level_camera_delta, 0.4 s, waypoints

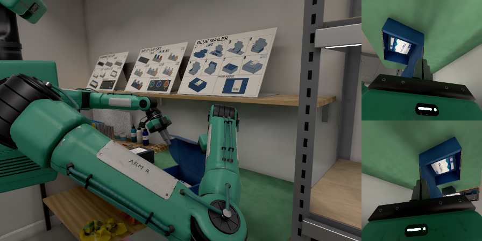R 100 304 819, -10 84 54, -97 5 -25, 2. L -62 302 1059, 46 84 -29, 61 -6 79, 2. Base. Camera 473, -1 19 98, 100 3 0

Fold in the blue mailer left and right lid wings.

R467501503503577502498 L491501467495423498498 B501500500
